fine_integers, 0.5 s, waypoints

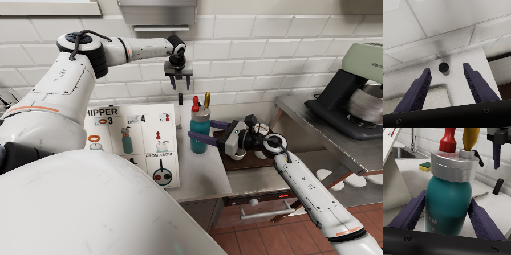R 433 303 1020, -15 97 -21, 99 15 -1, 78. L 619 586 1040, 38 34 -86, 67 -74 0, 66. Base. Head 43 41. Camera 132 57 1366, 55 51 -66, 68 -73 0
43344,30293,102004,-12385,-14414,-9929,7752,61873,58582,103989,-26694,-10242,-7412,6552,0,0,0,7455,7232

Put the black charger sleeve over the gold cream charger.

43353,30308,101989,-12386,-14388,-9915,6687,63186,61208,103063,-26574,-10390,-7460,6552,-2,3,1,7449,7227
